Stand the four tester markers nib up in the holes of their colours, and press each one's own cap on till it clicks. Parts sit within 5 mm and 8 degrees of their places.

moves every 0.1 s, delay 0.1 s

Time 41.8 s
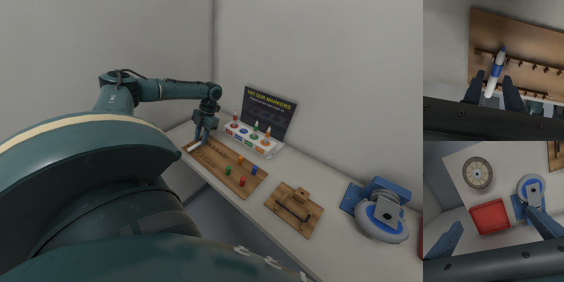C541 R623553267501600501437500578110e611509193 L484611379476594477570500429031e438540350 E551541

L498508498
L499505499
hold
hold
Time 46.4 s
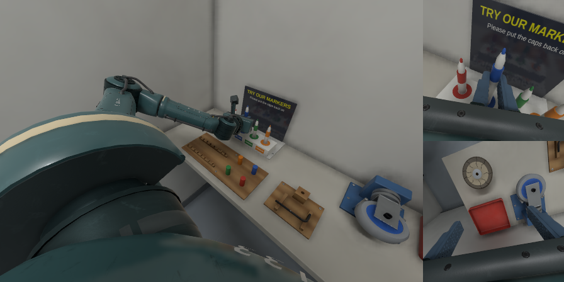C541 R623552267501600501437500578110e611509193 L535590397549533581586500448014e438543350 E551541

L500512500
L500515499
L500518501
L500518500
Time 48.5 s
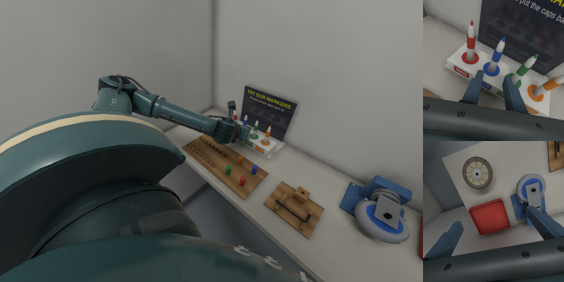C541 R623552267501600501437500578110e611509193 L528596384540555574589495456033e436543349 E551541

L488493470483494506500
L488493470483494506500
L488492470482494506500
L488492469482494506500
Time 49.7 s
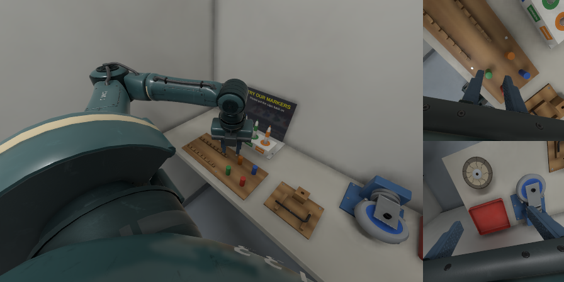C541 R623552267501600501437500578110e611509193 L513591345506598517599496485033e436536350 E551541

L497530492486496505500
L498523496491497503500
L499511498
L500502500
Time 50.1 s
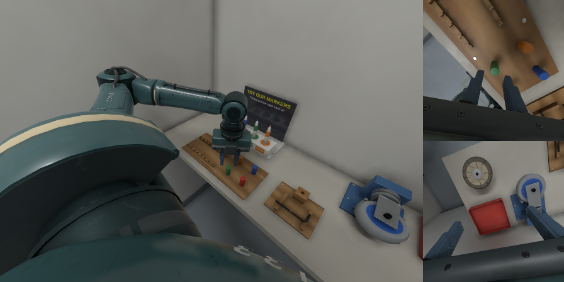C541 R623552267501600501437500578110e611509193 L512601341500600500600500491033e438539350 E551541

L500500500500500500500
hold
L501504501
L502512502
L502517503
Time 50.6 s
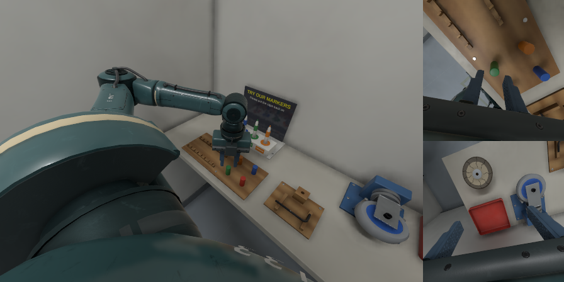C541 R623552267501600501437500578110e611509193 L512602341500600500600500491033e438539351 E551541

L501517502
L500514501
L500511500
L500507500
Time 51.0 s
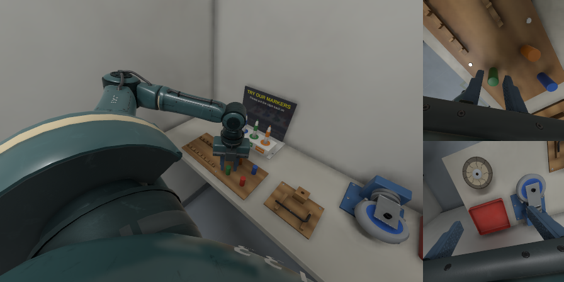C541 R623552267501600501437500578110e611509193 L513609342500600500600500491033e439541351 E551541

hold
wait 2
L500500500500500500466
hold
hold
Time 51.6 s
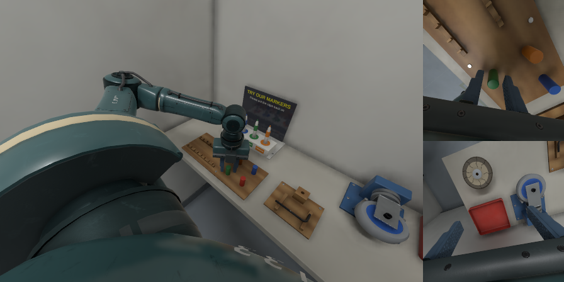C541 R623552267501600501437500578110e611509193 L513610342500600500600500491033e440541351 E551541

hold
hold
hold
L500492500
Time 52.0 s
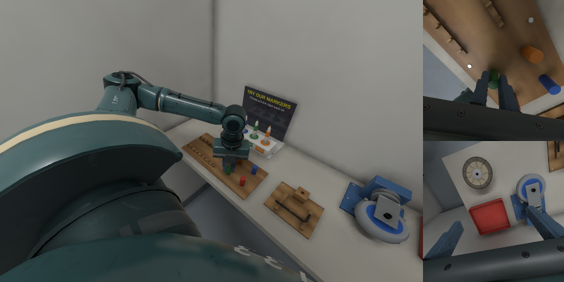C541 R623552267501600501437500578110e611509193 L513610342500600500600500491017e440541351 E551541

L501478500500499500500
L503464504500497500500
L507456511500494500500
L513456521500492500500
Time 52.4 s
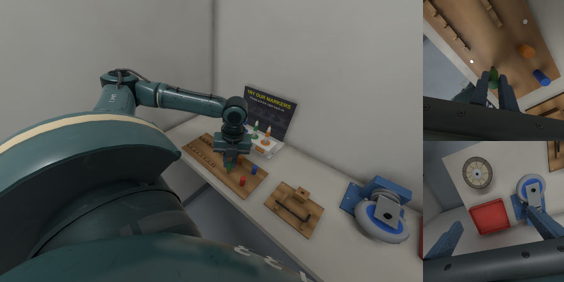C541 R623552267501600501437500578110e611509193 L513602343500600500600500493017e439540351 E551541

L521463530500492500500
Re500500500 L526470537500492500500e526490508
L527475540500491500500
L527477541501491500500
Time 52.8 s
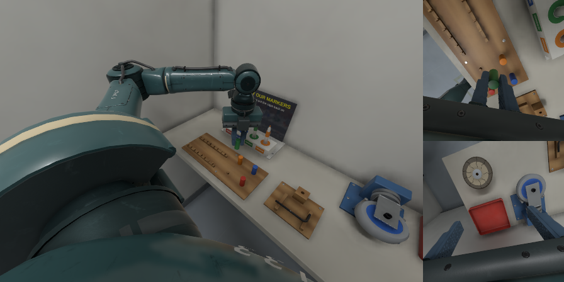C541 R623552267501600501437500578110e611509193 L520587352500600500600500503017e446536353 E551541

L528478541501492500500
L530480542501492500500
L531485542500491500500
L529493537500492500500e541491500
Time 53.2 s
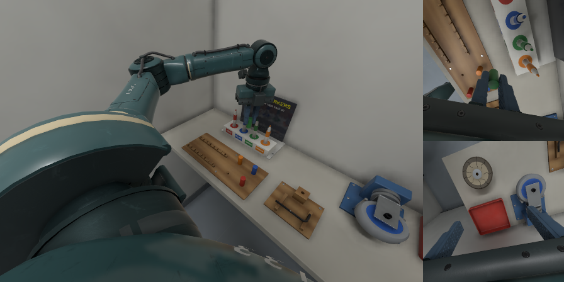C541 R623552267501600501437500578110e611509193 L533576372500600499599500517017e460533355 E551541

L526501530501495500500e536494498
L519504520502497500500
L509504509
hold
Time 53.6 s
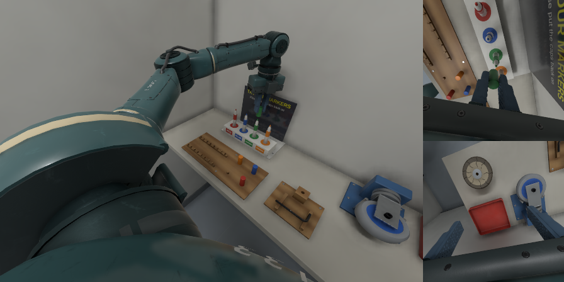C541 R623552267501600501437500578110e611509193 L543574384500600499597500525017e475530355 E551541

hold
hold
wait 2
L500501500
hold
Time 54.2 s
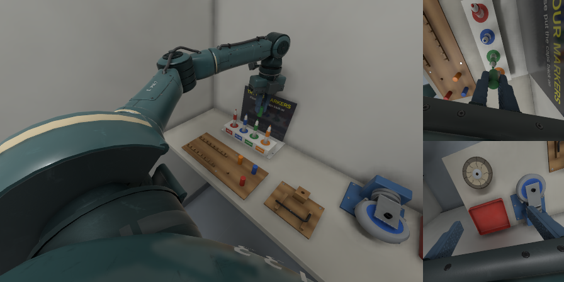C541 R623552267501600501437500578110e611509193 L544575385500600500597500526017e476530355 E551541

hold
hold
L499507501
L499513501
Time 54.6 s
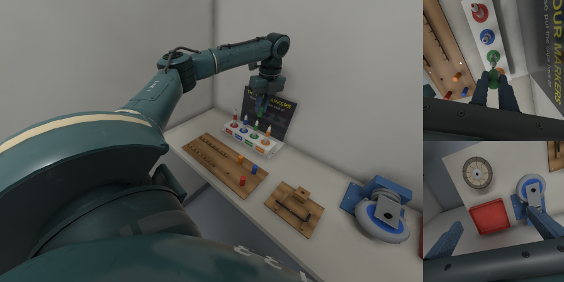C541 R623552267501600501437500578110e611509193 L544575385500600500597500526017e476531355 E551541

L499518501
L499519500
L499520500
L500520500
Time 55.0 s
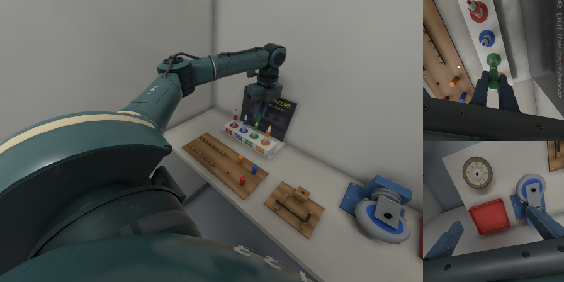C541 R623552267501600501437500578110e611509193 L543583385500600500597500526017e475534355 E551541

L500518500
L500515500
L499517500500500500500
L499518500
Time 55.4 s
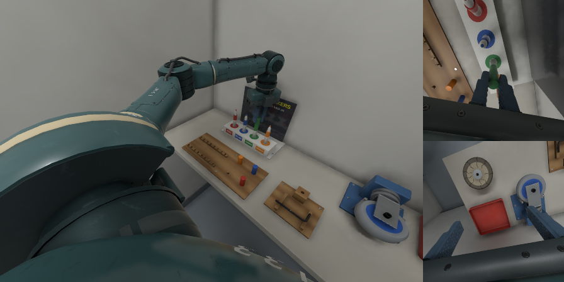C541 R623552267501600501437500578110e611509194 L544586386501600501597499526017e475536356 E551541

L499514500
L499506500
L500499500
L500493500
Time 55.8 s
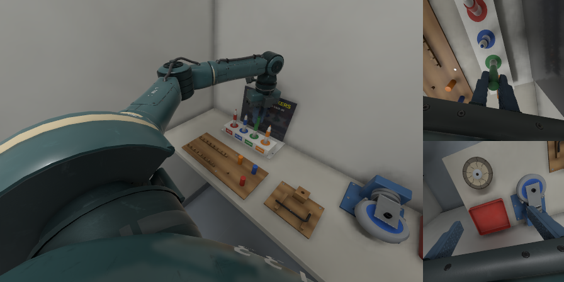C541 R623552267501600501437500578110e611509193 L543587385501600501597499526017e474536355 E551541

L500492500
L500495500
hold
hold
L500504500
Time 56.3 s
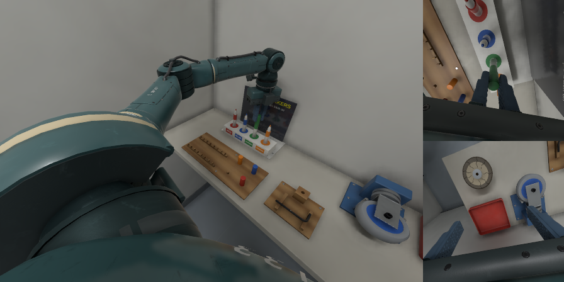C541 R623552267501600501437500578110e611509193 L543585385500600500597500526017e475535355 E551541

L500508500
hold
hold
hold
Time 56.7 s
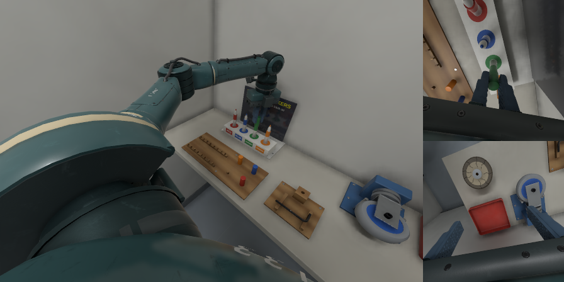C541 R623552267501600501437500578110e611509193 L544587385500600500597500526017e475536355 E551541

L500500500500500500517
hold
hold
hold
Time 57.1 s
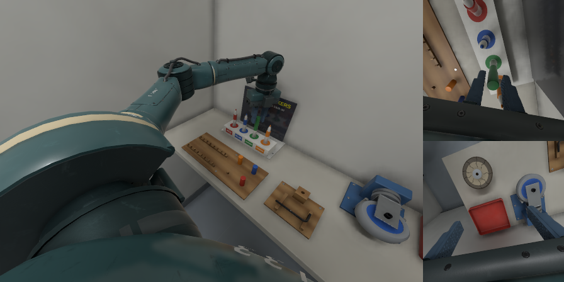C541 R623552267501600501437500578110e611509193 L543587385500600500597500526032e475536355 E551541

hold
hold
L500493499
L499478498e500487500
L494469491500502500500e493486501
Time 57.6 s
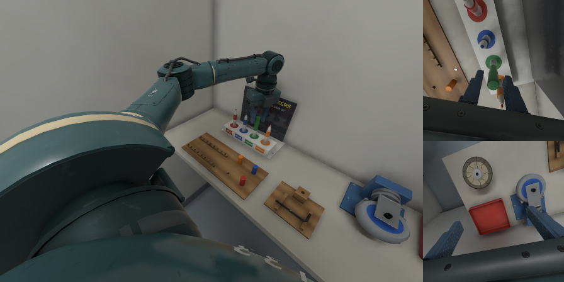C541 R623552267501600501437500578110e611509193 L543586385500600500597500526034e475536355 E551541

L487469478500505500500e480489501
L480478466500508500500e470494501
L475489459500510500500e465497500
L473499456499510500500
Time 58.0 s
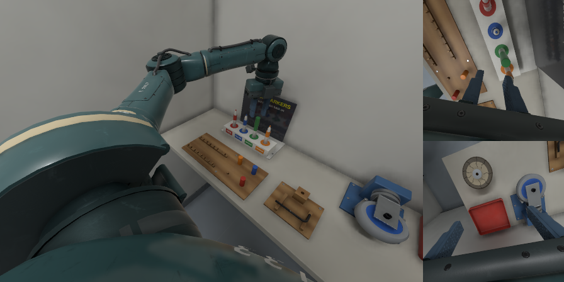C541 R623552267501600501437500578110e611509193 L540575379500600500598499521034e467531356 E551541

L473505455499510501500
L477516460499511501500
L482530469499511500500
L488542480499510500500
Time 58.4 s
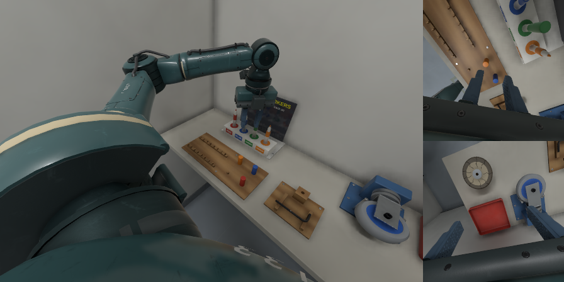C541 R623552267501600501437500578110e611509193 L528576359500600501600500504034e454533355 E551541

L495548491499509500500
L499546497499506500500
L500539499
L500525500
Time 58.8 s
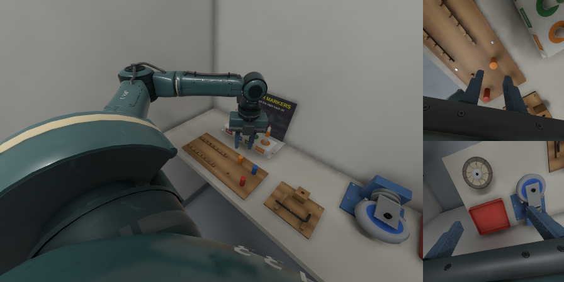C541 R623552267501600501437500578110e611509193 L525595354500600500600500492034e450539354 E551541

L500511500
hold
L500500500
hold
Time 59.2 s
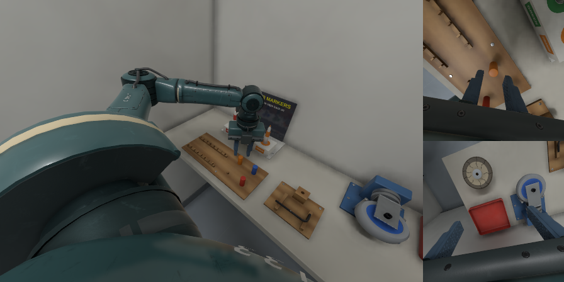C541 R623552267501600501437500578110e611509193 L525602354500600500600500491034e450541354 E551541

L500504501
L500511501501501500500
L500515501e501502500
L499515501e501501500
L499513501e501502500
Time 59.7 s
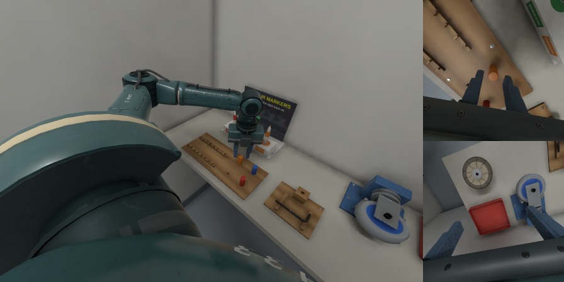C541 R623552267501600501437500578110e611509193 L525606354500600500600500490034e451542354 E551541

L500510500e501503500
L500506500e501502500
Le501500500
L500501500
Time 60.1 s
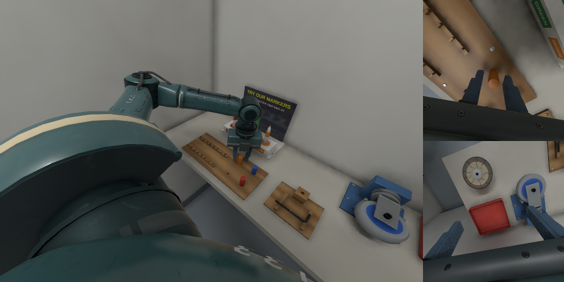C541 R623552267501600501437500578110e611509193 L525610354500600501600500490034e451542354 E551541

hold
hold
L500499500500500500466
hold
hold
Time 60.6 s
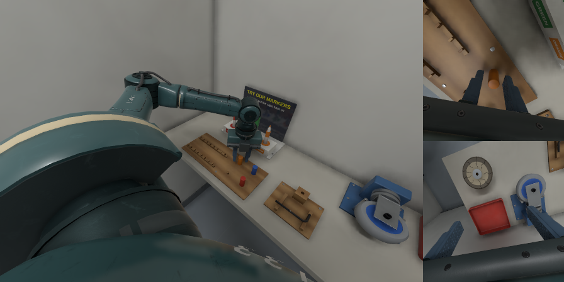C541 R623552267501600501437500578110e611509193 L525610354500600501600500490030e451543354 E551541

L500500500
hold
hold
L500493500
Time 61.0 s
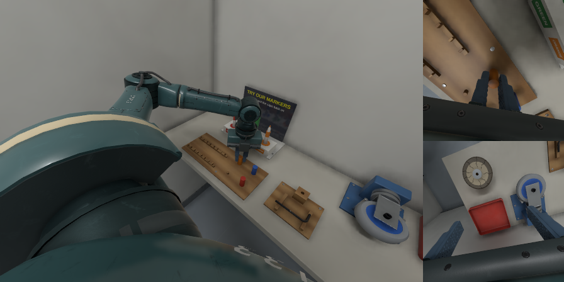C541 R623552267501600501437500578110e611509193 L525610354500600501600500490017e451542354 E551541

L500480500
L503466502
L507457505
L515454509
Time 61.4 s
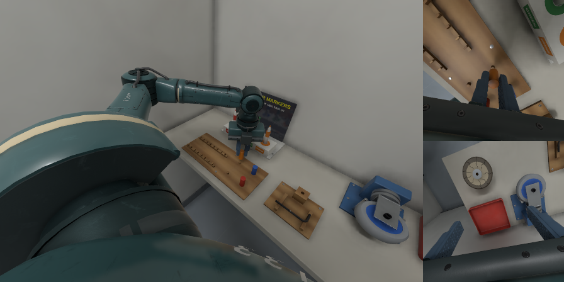C541 R623552267501600501437500578110e611509193 L526600355501600501600499490017e451540354 E551541

L523456514
L529461518e532486503
L533465521e535484502
L535471524
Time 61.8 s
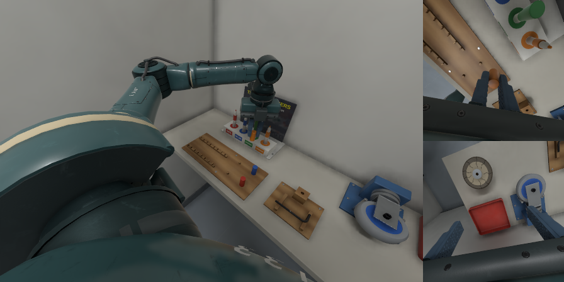C541 R623553267501600501437500578110e611509193 L536582361500600500600500490017e459536355 E551541

L537478526
L534487526
L528497523
L518503517
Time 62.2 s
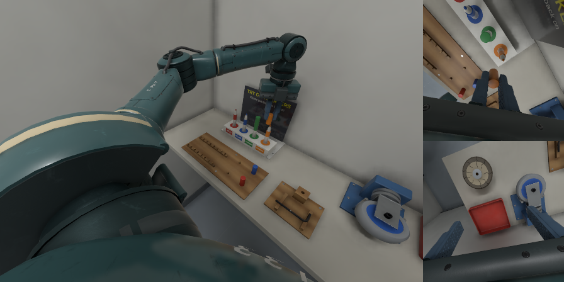C541 R623552267501600501437500578110e611509193 L550573372500600500600500490017e476530355 E551541

L508504508
hold
hold
hold
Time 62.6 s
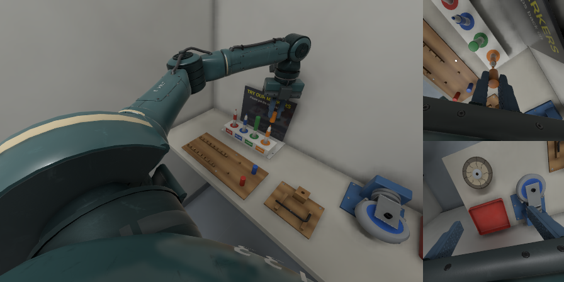C541 R623552267501600501437500578110e611509193 L554574375500600500600500490017e482531354 E551541

L499508501
L499515502501500501500
L499519501
L500520500
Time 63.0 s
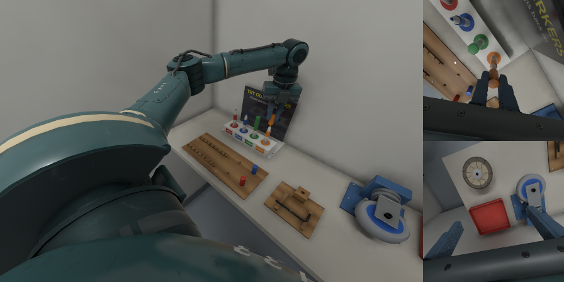C541 R623552267501600501437500578110e611509193 L553578375500600501600501490017e482532354 E551541

L500520500
L500520500
L500518500e498505501
L500516500e499503500
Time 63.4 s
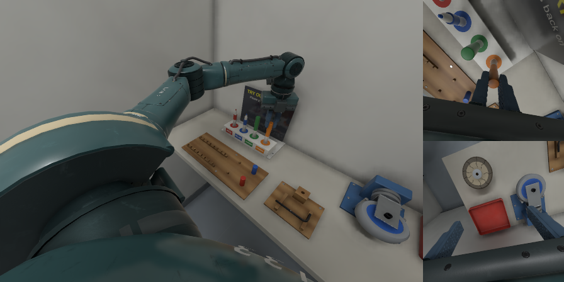C541 R623552267501600501437500578110e611509193 L553585375500600501600500490017e482536354 E551541

L499519501
L499519501
L499513500
L499505500
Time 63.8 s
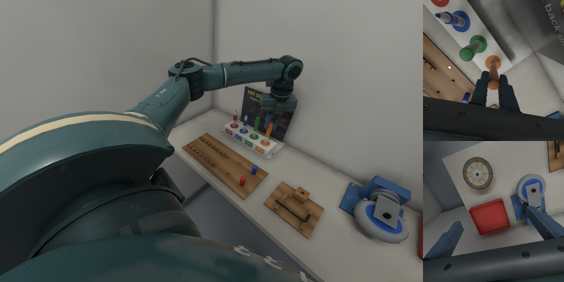C541 R623552267501600501437500578110e611509193 L554587376500600502600500491017e482536355 E551541

L499498500
L499493500
L500491500
hold
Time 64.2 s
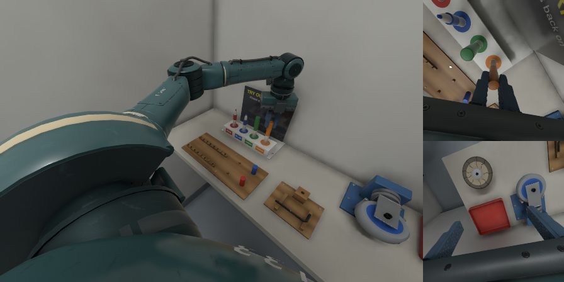C541 R623552267501600501437500578110e611509193 L553585375500600501600500490017e481535354 E551541

hold
hold
L499504499
L499507499
L499507500
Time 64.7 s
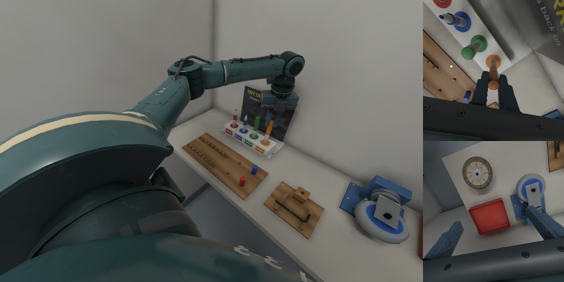C541 R623552267501600501437500578110e611509193 L553585375500600501600500490017e481535354 E551541

hold
hold
hold
hold
L500500500500500500517
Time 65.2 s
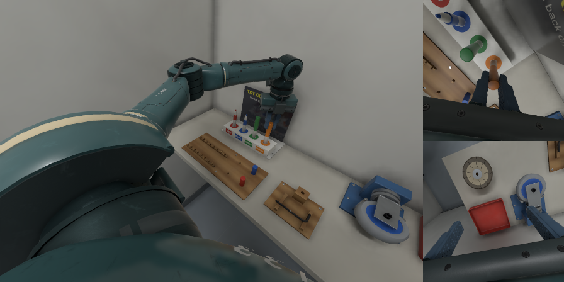C541 R623552267501600501437500578110e611509193 L553587375500600502600500490017e481536354 E551541

hold
hold
hold
L500497499
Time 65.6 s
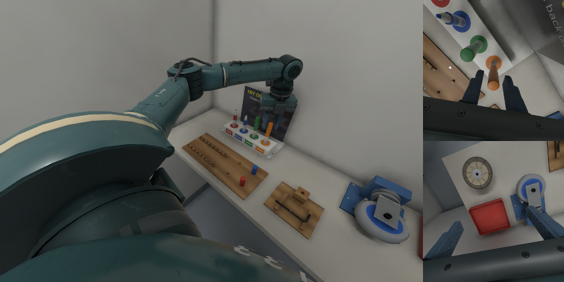C541 R623552267501600501437500578110e611509193 L553587376500600502600500490034e481536354 E551541

L499484498
L498472495
L492468483500503500500
L484473470499507500500
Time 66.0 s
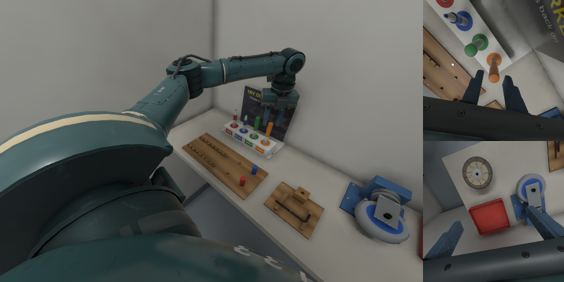C541 R623552267501600501437500578110e611509193 L553581374500600502600500490034e481534354 E551541

L478484460499509500500e474491503
L476495455499510501500e474495502
L476503454499510501500
L477509455499510501500
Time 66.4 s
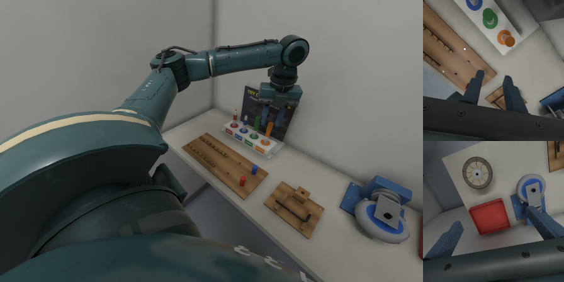C541 R623552267501600501437500578110e611509193 L545573359500600501598500479034e471530355 E551541

L480522463499511500500
L485537473499511500500
L492547485499509500500
L497549494499507500500
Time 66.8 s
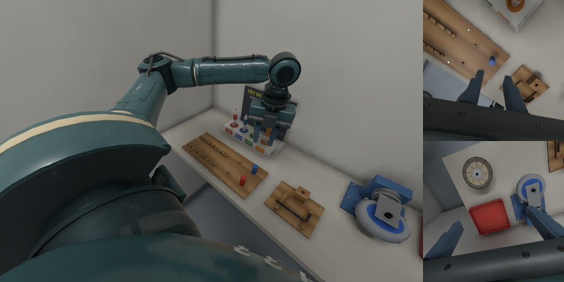C541 R623551267501600501437500578110e611509193 L537581344500600501593500464034e463534356 E551541

L500543499499504500500
L500533500e500508500
L500518499
L500505500500500500500
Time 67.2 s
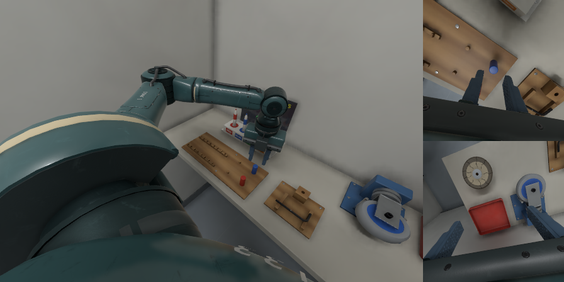C541 R623551267501600501437500578110e611509193 L536599342500600500591500458034e463540356 E551541

hold
L500500500
L500501500
L500508500
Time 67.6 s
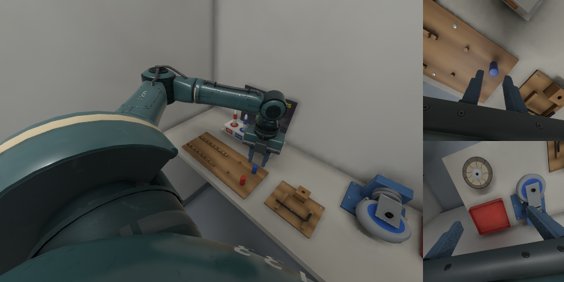C541 R623551267501600501437500578110e611509193 L536600342500600500591500458034e463540356 E551541

L501515501
L501517501500501500500
L500515501
L500511500
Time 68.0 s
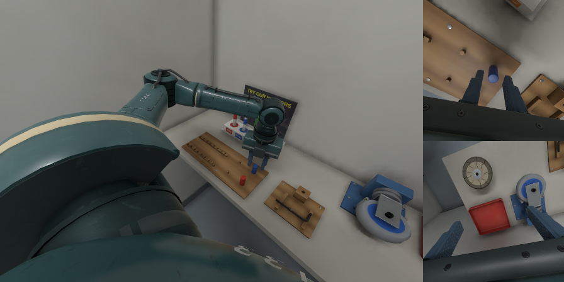C541 R623551267501600501437500578110e611509193 L537606342500600500590500457034e463541355 E551541

L500508500
L500505500
hold
hold
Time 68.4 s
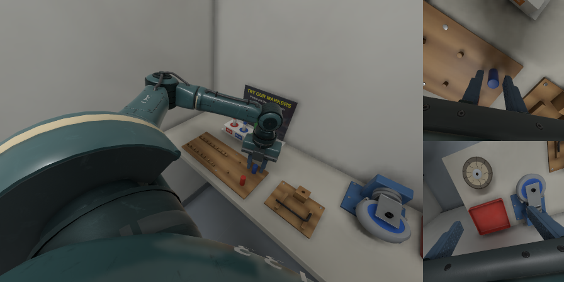C541 R623551267501600501437500578110e611509193 L537609343500600500590500457034e464543355 E551541

hold
hold
hold
L500499500
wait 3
L500500500500500500466
hold
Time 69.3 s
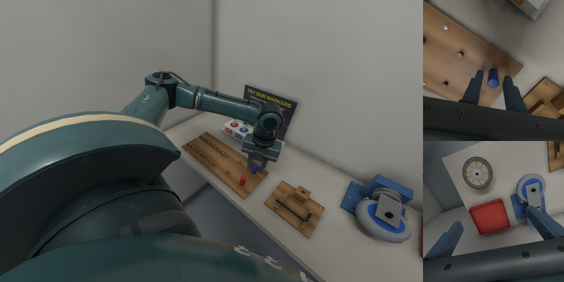C541 R623551267501600501437500578110e611509193 L537609343500600500590500457034e464543355 E551541

hold
hold
hold
hold
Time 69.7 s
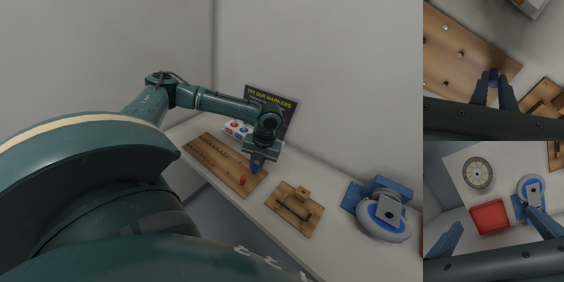C541 R623551267501600501437500578110e611509193 L537609343500600500590500457017e464543355 E551541

L500492500
L500478500500499500500
L499463505501497500500
L497455514500494500500
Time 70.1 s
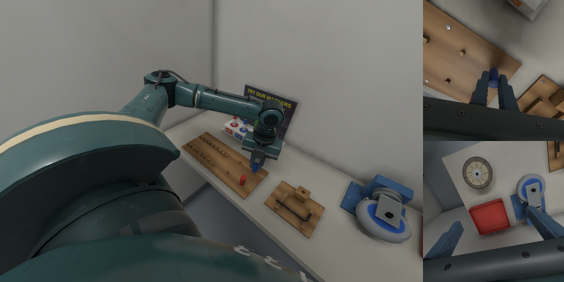C541 R623551267501600501437500578110e611509193 L537605342500600500590500457016e463542355 E551541

L494456526500492500500
Re500500500 L492464538500491500500e490485499
L491471546500491500500
L490475549500492501500
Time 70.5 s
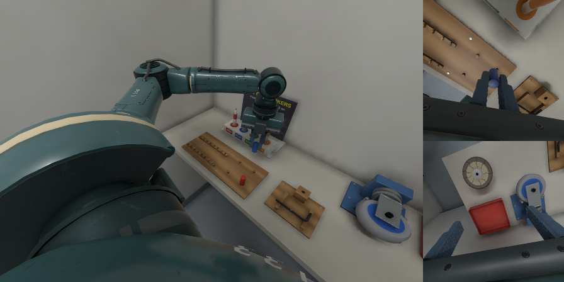C541 R623551267501600501437500578110e611509193 L534587352500600500594500467016e459535355 E551541

L489477550500492501500
L490478550500491500500
L493480551501491500500
L499484551501492500500
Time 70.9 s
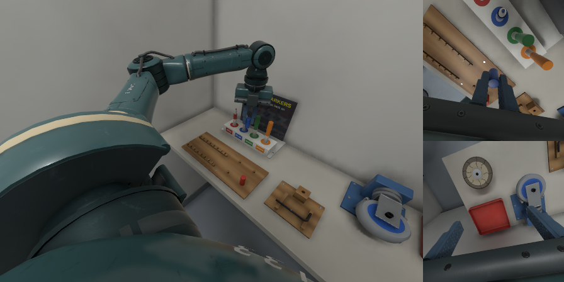C541 R623551267501600501437500578110e611509193 L530577373500600499598500479016e458532355 E551541

L507490546501493500500
L515499536501495500500e531494500
L515504522501497500500
L508503509
